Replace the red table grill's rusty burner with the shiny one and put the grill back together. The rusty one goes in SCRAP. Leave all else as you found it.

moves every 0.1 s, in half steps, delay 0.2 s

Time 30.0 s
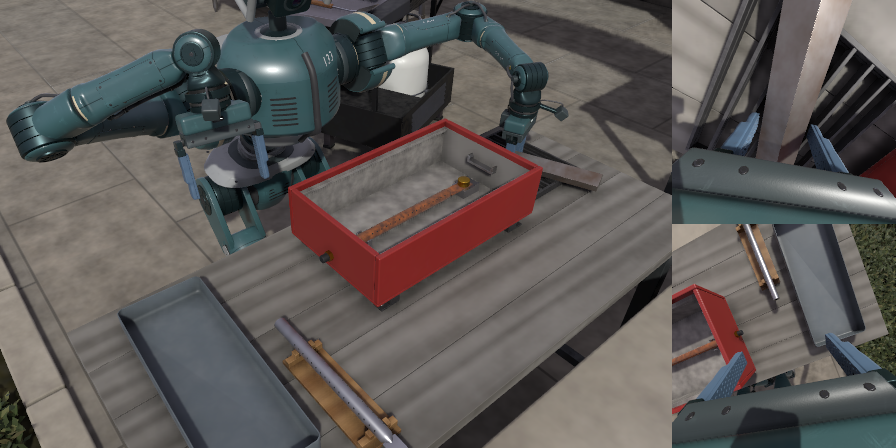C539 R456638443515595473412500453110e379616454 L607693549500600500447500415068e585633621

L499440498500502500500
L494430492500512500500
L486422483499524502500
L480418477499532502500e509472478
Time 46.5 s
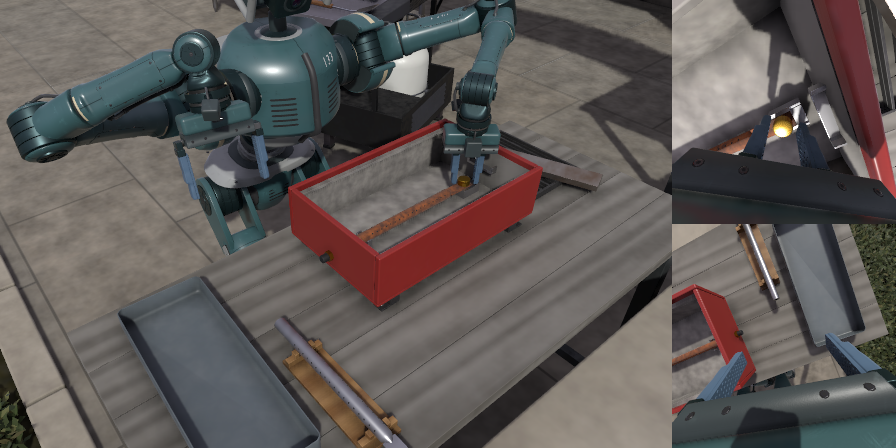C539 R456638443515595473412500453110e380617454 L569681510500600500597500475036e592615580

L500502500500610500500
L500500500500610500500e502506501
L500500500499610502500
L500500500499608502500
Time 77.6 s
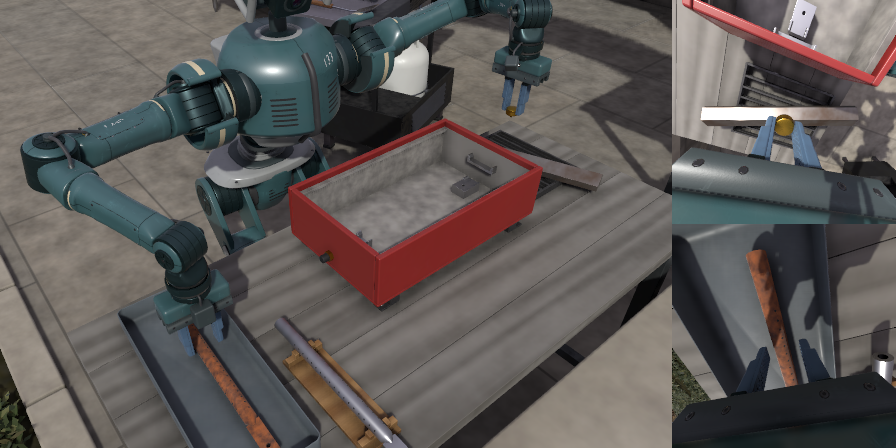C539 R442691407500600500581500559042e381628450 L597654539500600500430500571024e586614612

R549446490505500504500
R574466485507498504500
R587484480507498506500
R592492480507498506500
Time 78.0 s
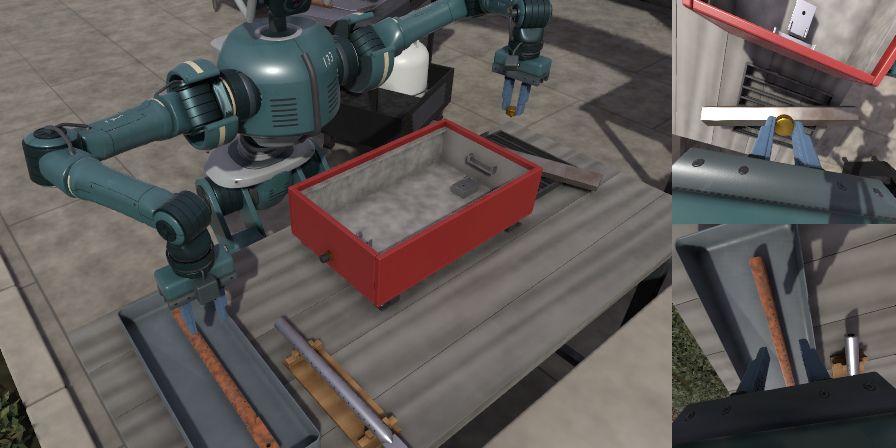C539 R449677406498600502581500559042e391622445 L597654539500600500430500571024e586614612

R594496480509498505500
R594496480509498505500
R589496481507498504500
R585496482505498504500
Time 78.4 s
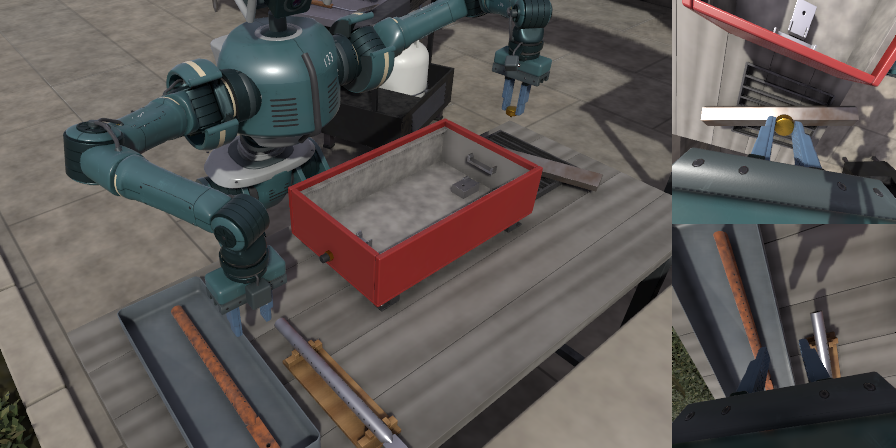C539 R469676401494599509580500560042e415618438 L597654539500600500430500571024e586614612

R572496484505500504500
R555498490503500503500
R533498493501500502500
hold
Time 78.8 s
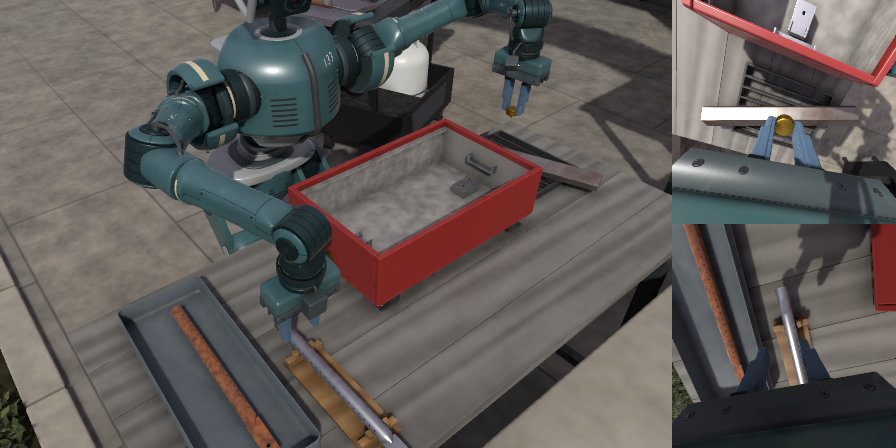C539 R485675398491599513580499560042e432618437 L597654539500600500430500571024e586614612

R501500498
hold
hold
hold
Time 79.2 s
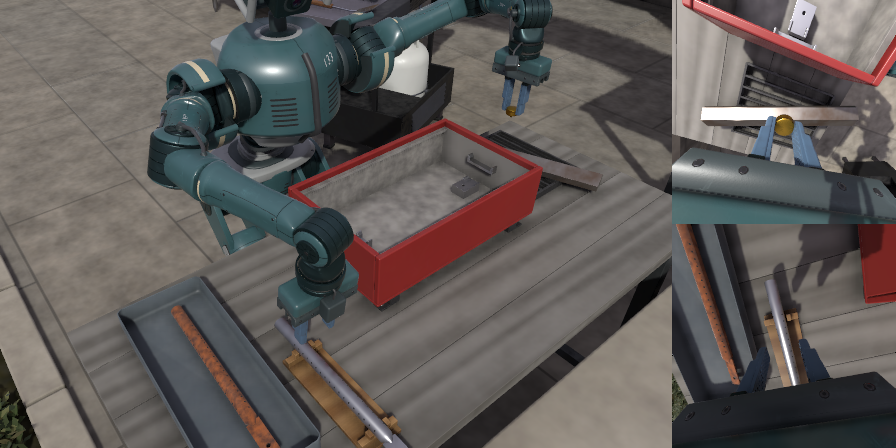C539 R489675397490598514580500560042e438619438 L597654539500600500430500571024e586614612

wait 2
R501510498500500494500
R500522494497500489500
R498536491498500480500
R500544492497500476500
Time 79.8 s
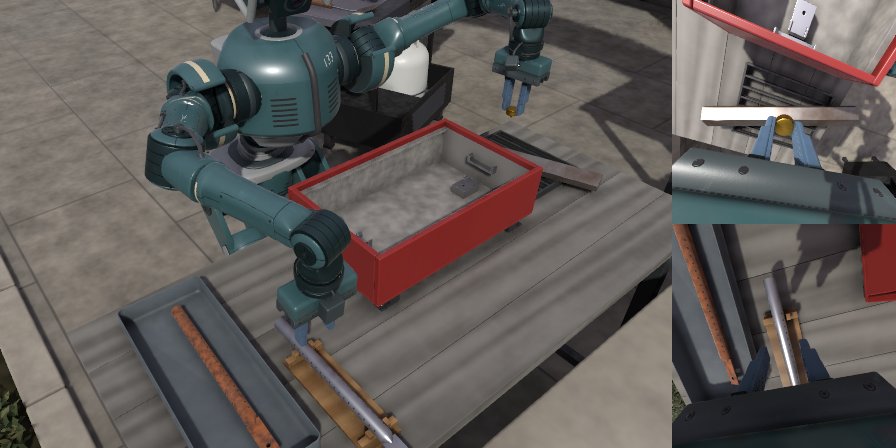C539 R489676397492599513580498560042e437619437 L597654539500600500430500571024e586614612

R502548492497500476500
R504548495498500480500
R503542497498500487500
R502538499498500493500
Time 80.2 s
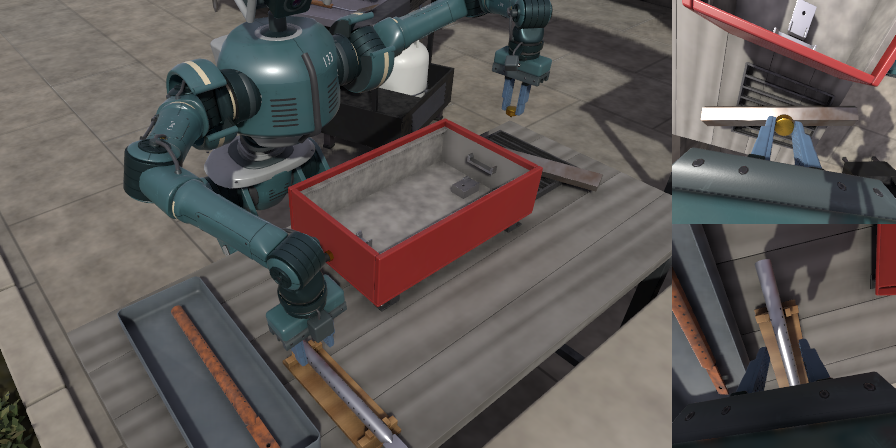C539 R490687395510599511578485561042e426625436 L597654539500600500430500571024e586614612

R504532501
R503526503
R501514502
R500504500
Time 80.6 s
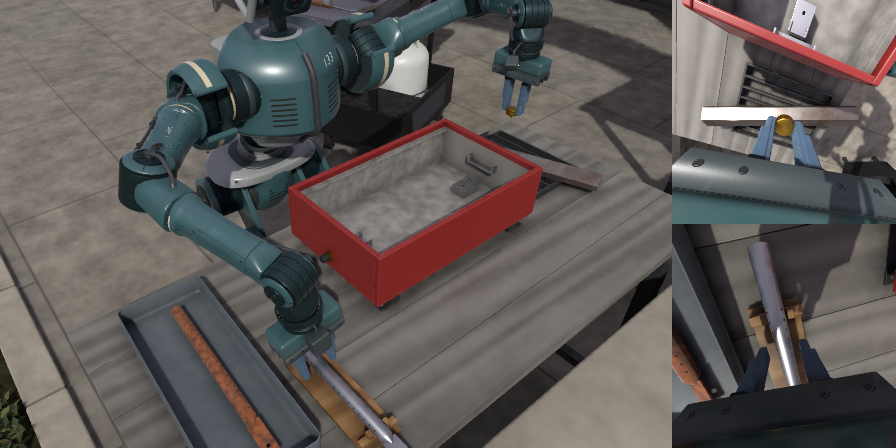C539 R491694395513599510577483561042e425629435 L597654539500600500430500571024e586614612

hold
hold
R500500500500500500460
R500500500500500500460
R500500500500500500461
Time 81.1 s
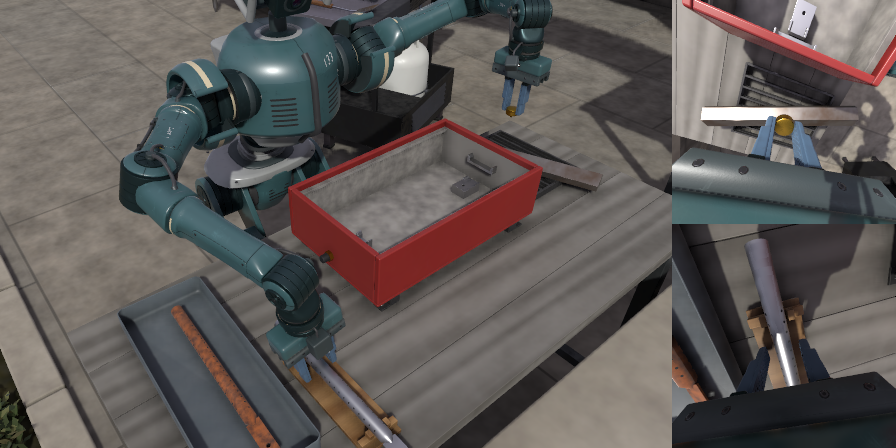C539 R490695395513599510578483561040e425629435 L597654539500600500430500571024e586614612

hold
hold
hold
hold
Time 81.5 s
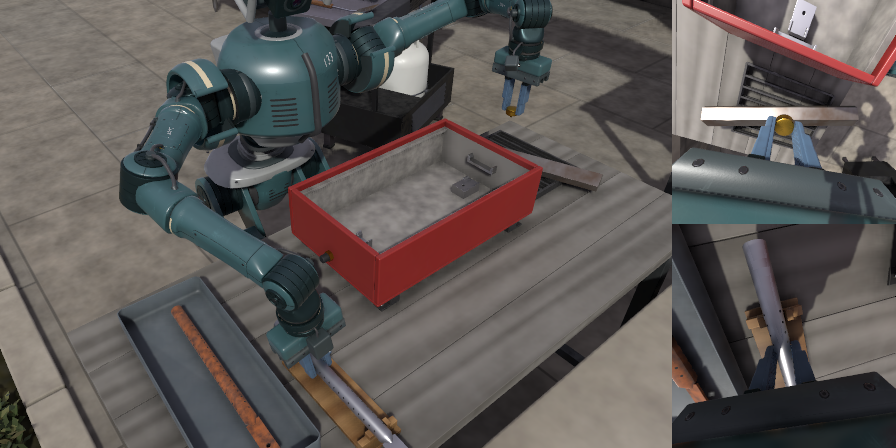C539 R491695395513599510578483561021e425629435 L597654539500600500430500571024e586614612

hold
R500480500
R500456500500498500500
R503430505498492499500
R505416510498482499500
R506406516498472501500e508456507
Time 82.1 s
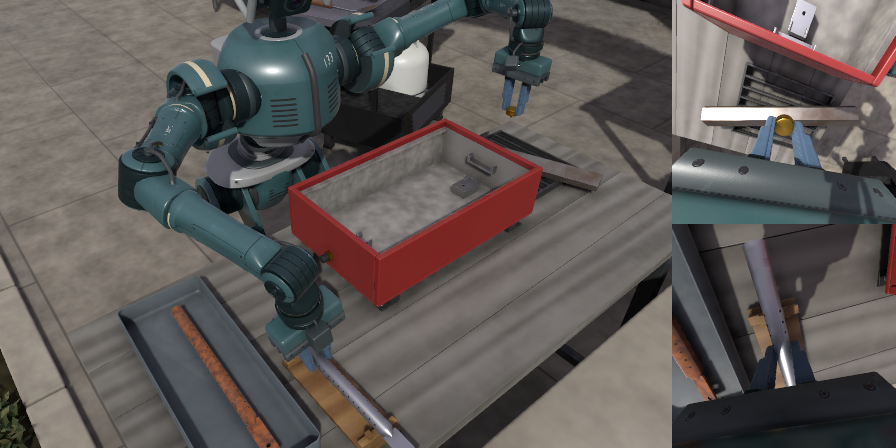C539 R491686395513599510576484563021e425626436 L597654539500600500430500571024e586614612

R508406521497466503500e514454508
R510410524497464503500e516460509
R512418529498464501500e514462510
R517432541498462501500
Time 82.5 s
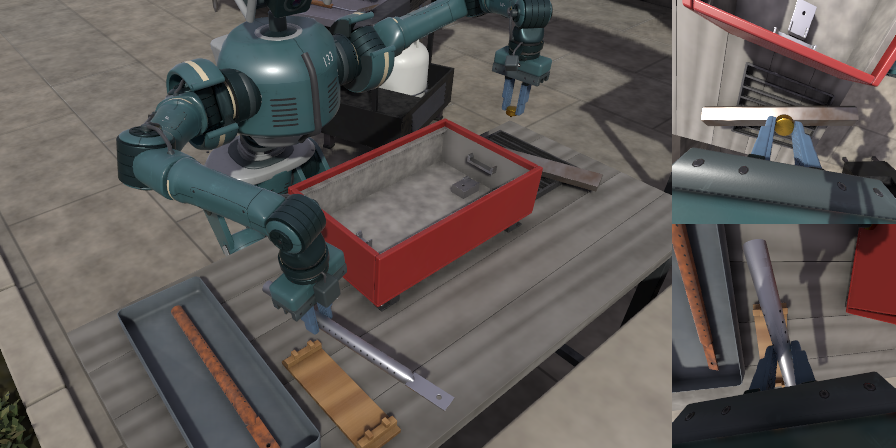C539 R492669399509599511562486577021e426619437 L597654539500600500430500571024e586614612

R524446553496462501500
R529464563496464501500
R534478573498464501500
R536490580498464501500
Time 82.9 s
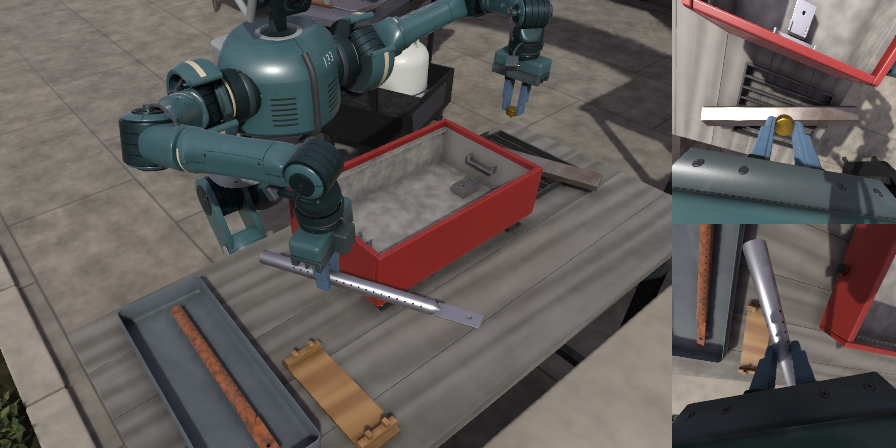C539 R497655410504599510535489593021e429611439 L597654539500600500430500571024e586614612

R541496587496462501500
R540500589496462501500
R542498588496464499500
R541498587498464499500
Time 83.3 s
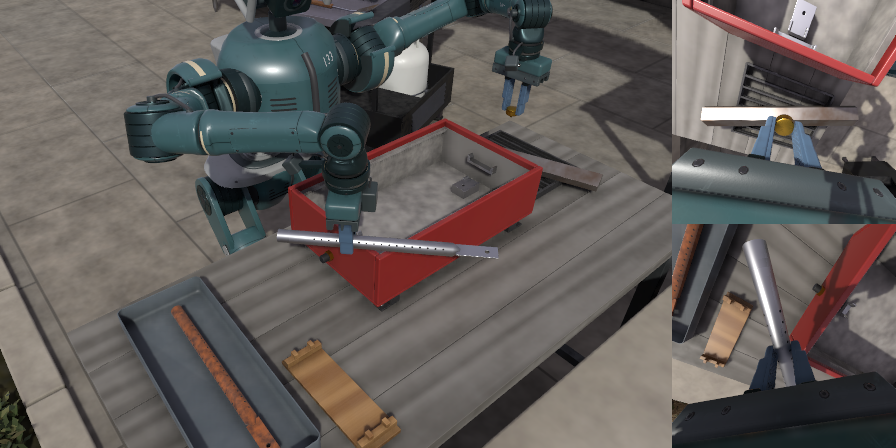C539 R504653426501600508511492599021e432609440 L597654539500600500430500571024e586614612

R541498587498464499500e536486511
R542500588496464499500e540484514
R541500587496464499500e543486515
R541500587497464497500e547488516
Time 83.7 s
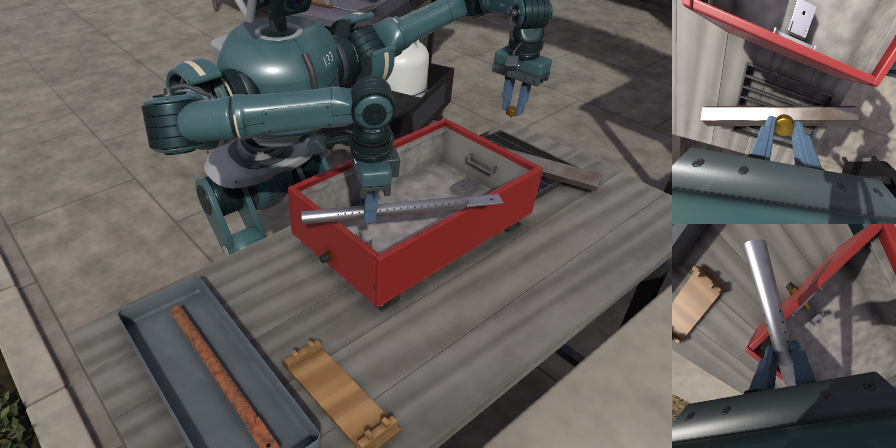C539 R513653445499600505483495598021e439606442 L597654539500600500430500571024e586614612

R542498588497464497500
R542500588497462497500
R540508583499464498500
R532528568499472498500
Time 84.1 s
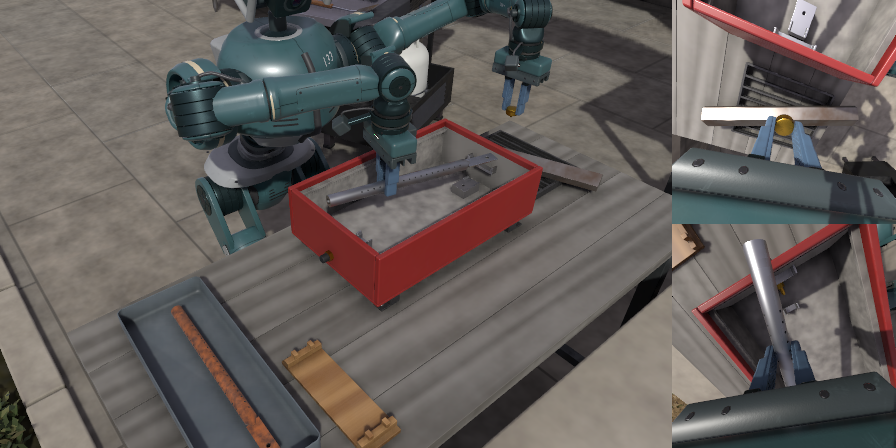C539 R522653465499600502456498590021e449603446 L597654539500600500430500571024e586614612

R524548551499478498500
R514560529
R507564512500496500500
R501556502
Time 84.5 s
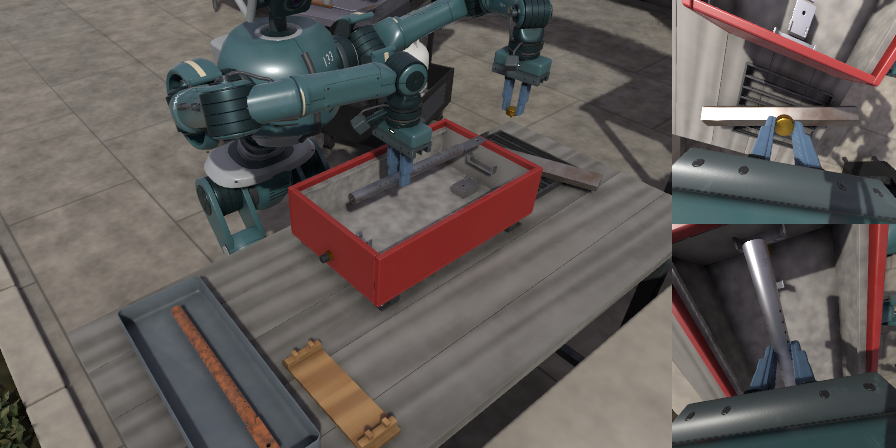C539 R529663478500600500439500579021e460607449 L597654539500600500430500571024e586614612

R500544500
R501524498
hold
hold
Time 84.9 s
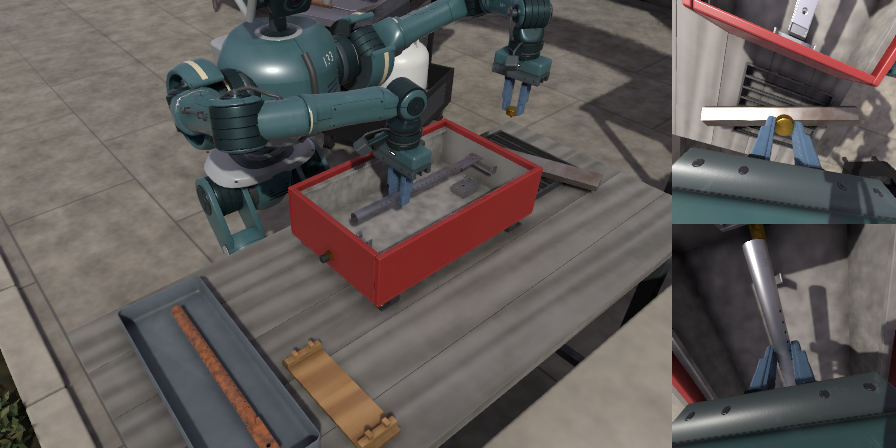C539 R529672479500600500439500579021e462611448 L597654539500600500430500571024e586614612

hold
R500514500
R500530500502500501500e502508499
R499542502504500501500
R499542502504500501500
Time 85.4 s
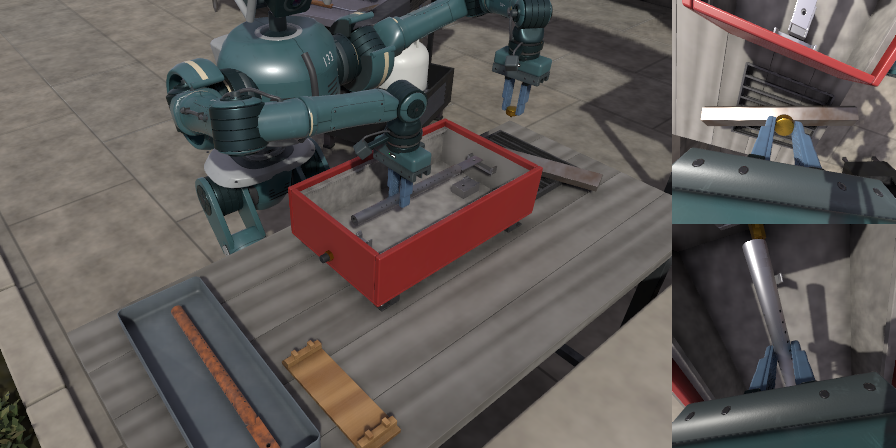C539 R529674479500600500439500579021e462612448 L597654539500600500430500571024e586614612

R500538500
R500528500
R500522500
R500518500
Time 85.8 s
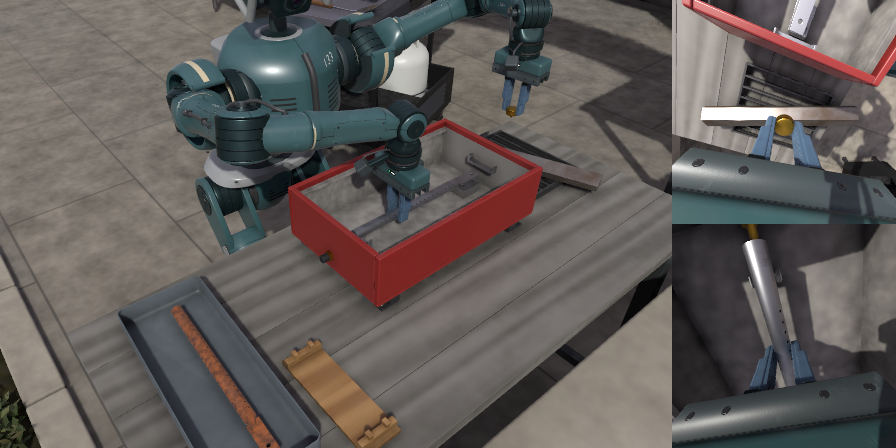C539 R529683479498600502439497579021e463616447 L597654539500600500430500571024e586614612

hold
hold
R500500500
hold
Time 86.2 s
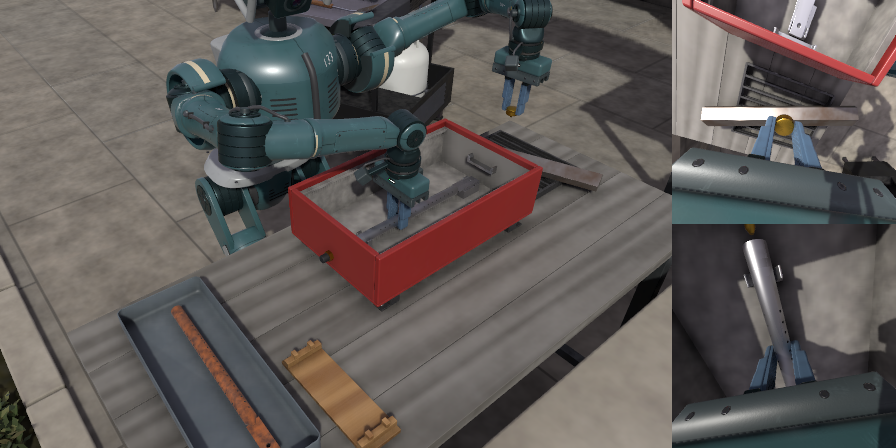C539 R529687479499600502438498579021e464618447 L597654539500600500430500571024e586614612

hold
R497500497502500501500
R493500494
R490498493
R490498493
R492498493
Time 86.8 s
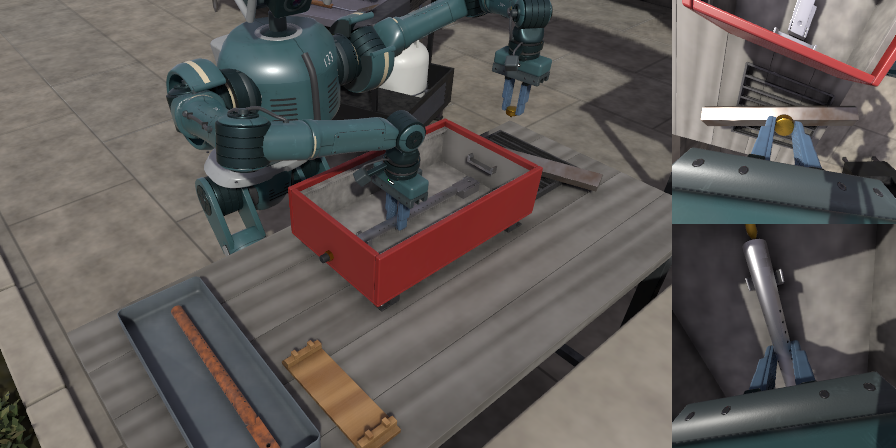C539 R528687478498600503438497579021e462618446 L597654539500600500430500571024e586614612

R492500493
R492500493
R490500491
R490498491
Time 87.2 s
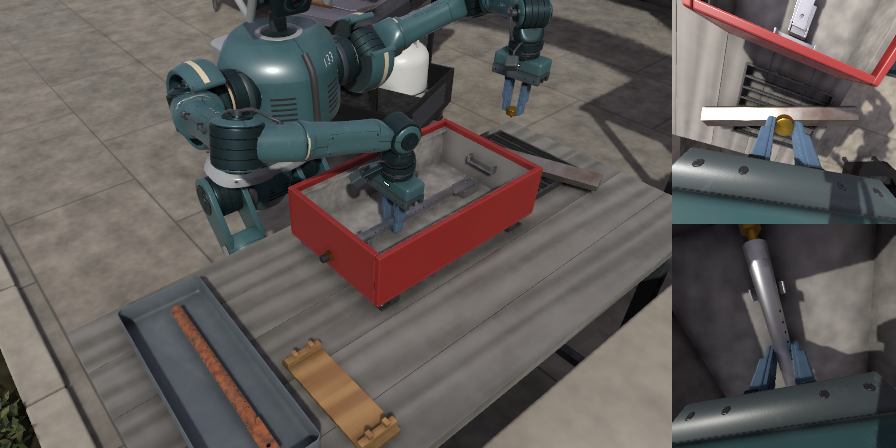C539 R526687477498600503438497579021e461618445 L597654539500600500430500571024e586614612

R492498493
R492500493
R490500491
R500500500
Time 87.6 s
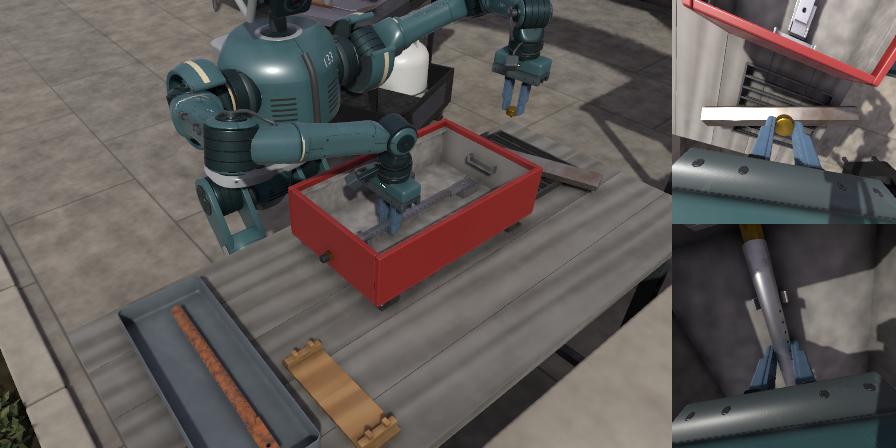C539 R525686475499600503438497579021e458618444 L597654539500600500430500571024e586614612

hold
hold
hold
hold
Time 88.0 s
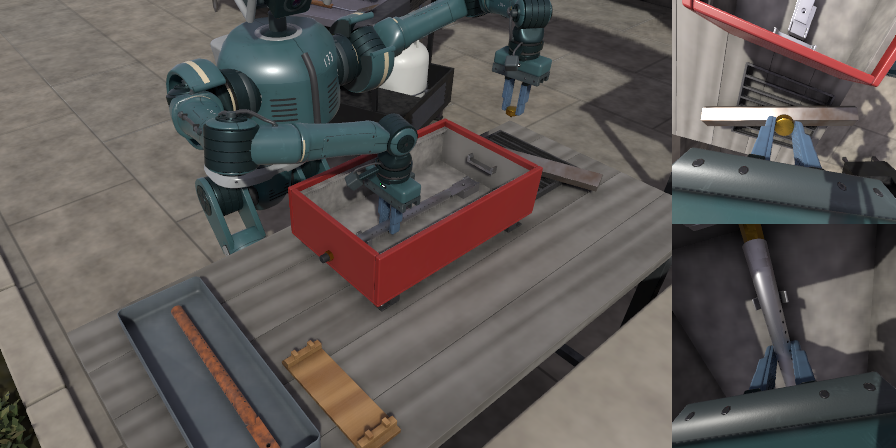C539 R525687475498600503438497579021e459618444 L597654539500600500430500571024e586614612

hold
R502498501
hold
R501500502
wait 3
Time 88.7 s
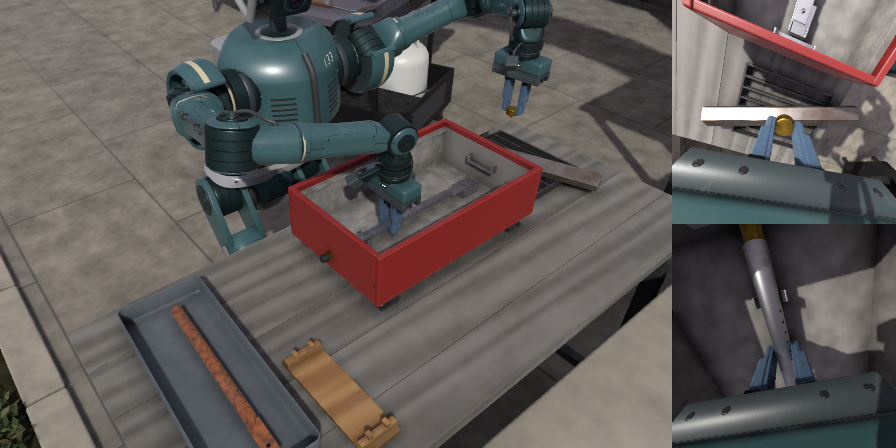C539 R525687476498600503439497579021e459618444 L597654539500600500430500571024e586614612

R500500500500500500521
hold
hold
hold
hold
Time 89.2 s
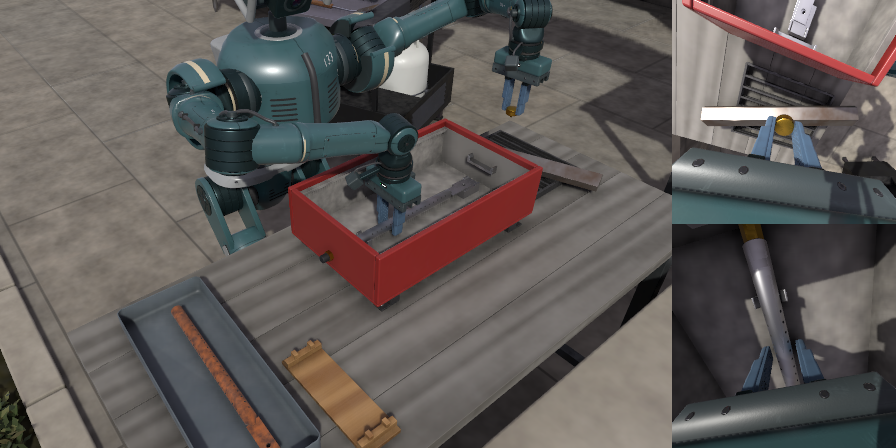C539 R525687476498600503439497579042e459618444 L597654539500600500430500571024e586614612

hold
R500490500
R500470500498500499500
R500446500
R499428502498500499500
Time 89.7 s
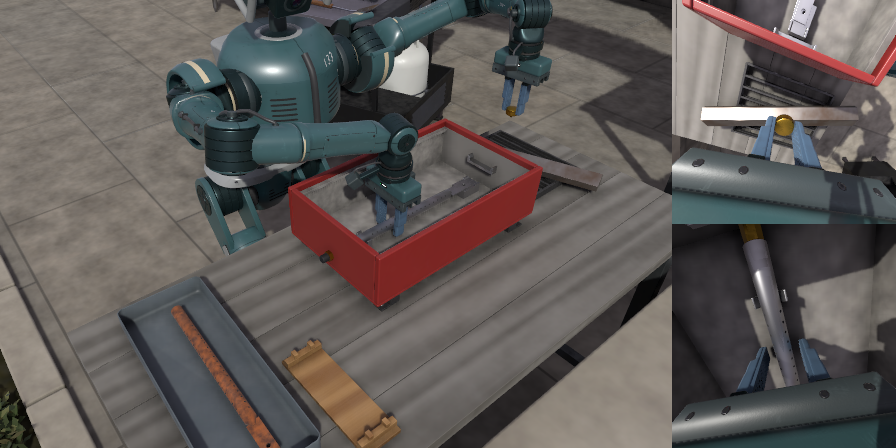C539 R525686476498600503439497579042e459617444 L597654539500600500430500571024e586614612

R500416500 L492500491
R496412499498500499500 L476500476
R484416491498500499500 L457502456
R465424483498500499500 L439502438
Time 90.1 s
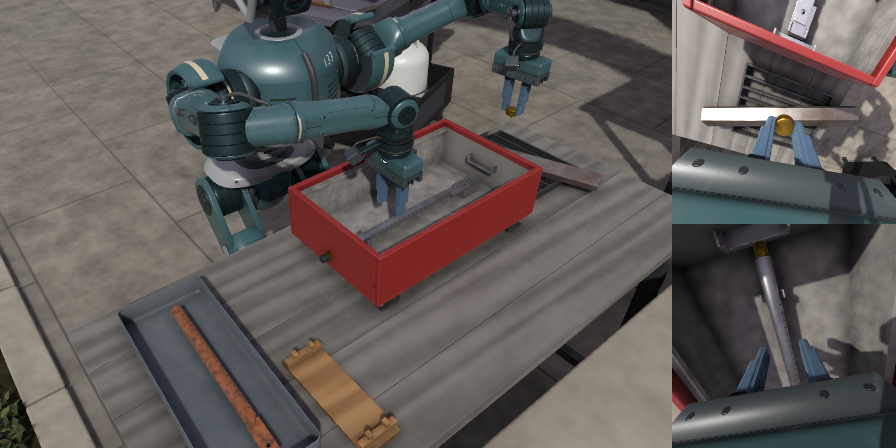C539 R525669476499600501439499579042e456609446 L596654537500600500430500571024e586613610

R444438473e438470492 L428502426
R424460462 L423502423
R413478457 L424510425e491454424
R407486455 L430520429
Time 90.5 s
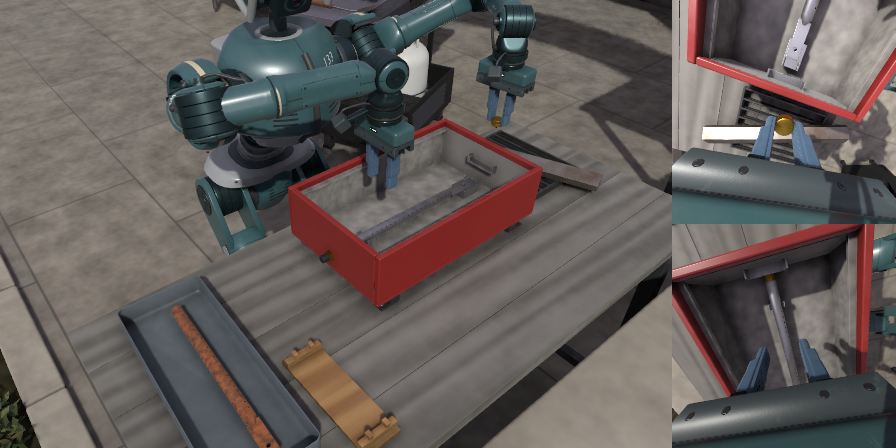C539 R516654471500600500439500579042e444603444 L583655524501600500430500571024e587604596

R407490455 L447534446
R407492455 L472554469
R407492455e401516502 L489562488
R407492455 L497556497
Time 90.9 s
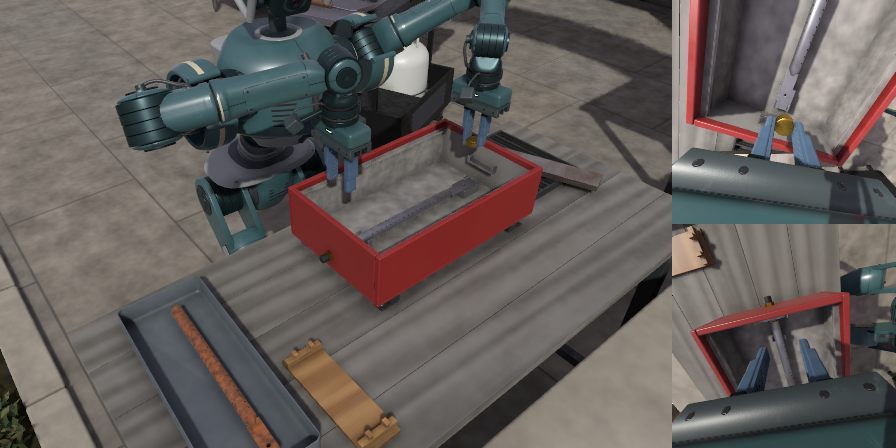C539 R496651461500600500439500579042e422607441 L569661511500600500430500571024e586600583

R407492455 L500538500
R407492455
R409490456
R411490456
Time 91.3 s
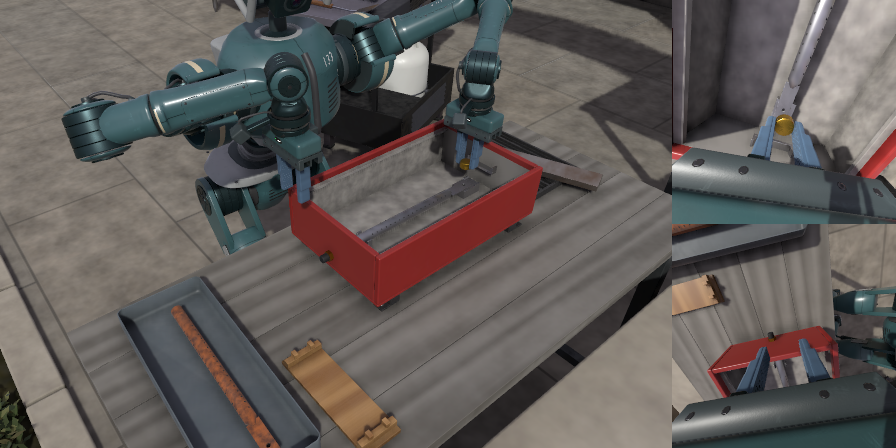C539 R475649452500600500439500579042e401613443 L568671510500600500430500571024e587603581

R424494462 L500500500
R444496473
R467496484
R488498492498500499500
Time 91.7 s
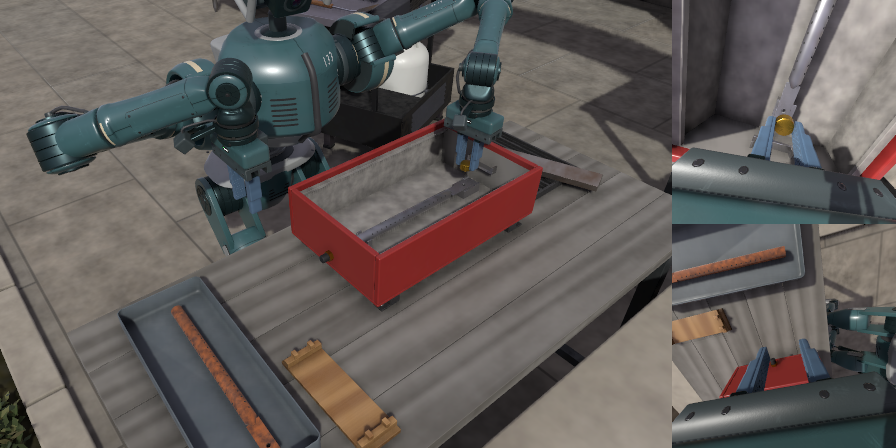C539 R458648443500600500439500579042e387620448 L568671510500600500430500571024e587603581

R499500498
hold
hold
hold
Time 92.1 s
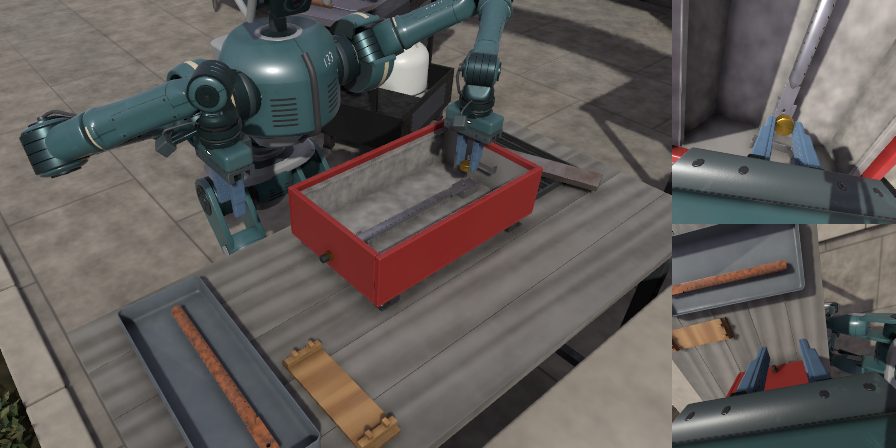C539 R455647442500600499439501579042e386621449 L569671510500600500430500571024e587603581

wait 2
L500514500
L501528498
L501534498
L499528496
L499518498
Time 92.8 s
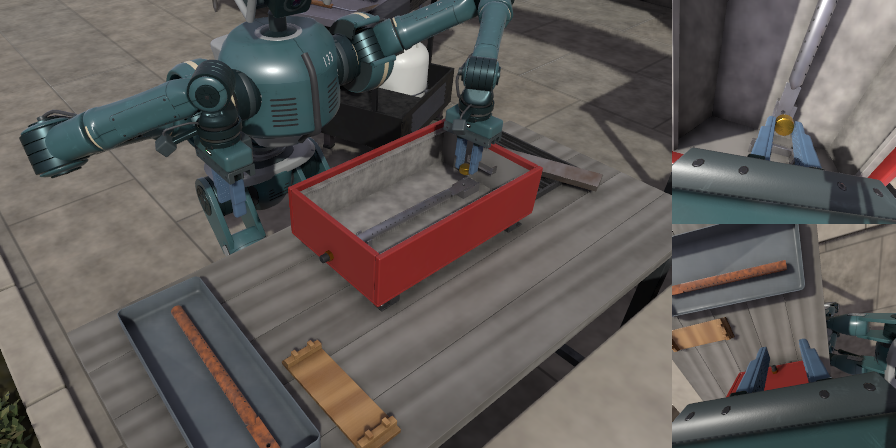C539 R455647442500600499439501579042e386620449 L569674510500600500430500571024e588604580

L500506500
hold
hold
hold
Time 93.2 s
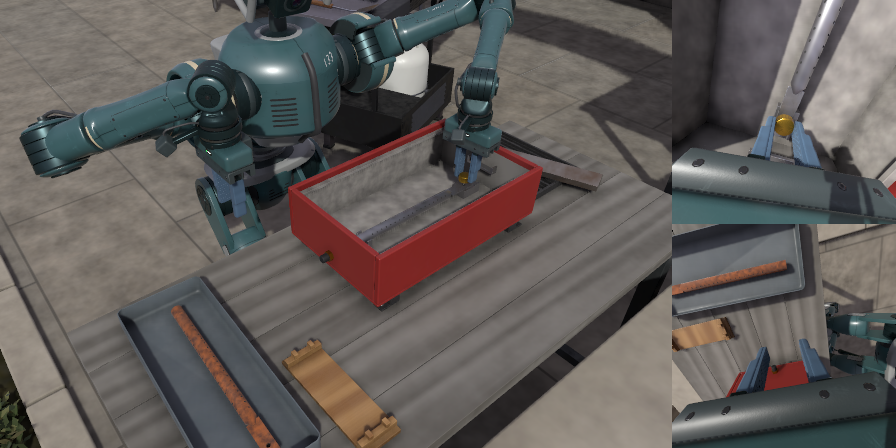C539 R455647442500600499439501579042e386620449 L568678509500600500430500571024e588605579

L500502500
L500504500
L500506500
L500506500
L499506502
